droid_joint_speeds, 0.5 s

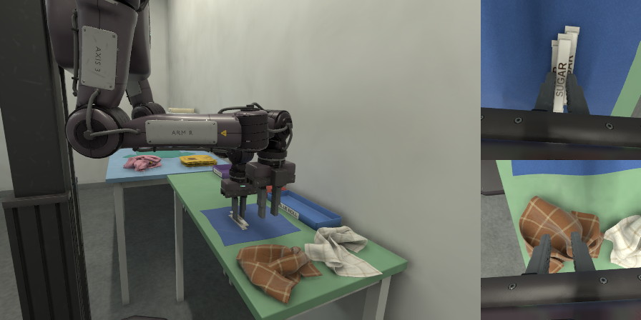R joints -12 -8 16 109 -37 -97 -71, 371 -252 122, 0 0 -100, 100 -1 0, 25. L joints 13 -3 -42 67 -29 -77 -20, 391 -51 23, 0 0 -100, -100 1 0, 14. Torso joints 871. Base. Camera 58 -721 365, 43 88 -21, 90 -44 3

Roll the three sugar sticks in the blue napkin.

[-0.01, 0.01, -0.02, 0.00, 0.00, 0.01, 0.02, 0.77, -0.03, 0.00, 0.03, 0.07, -0.03, -0.06, 0.01, 0.79, 0.000, 0.000, 0.000, 0.000]
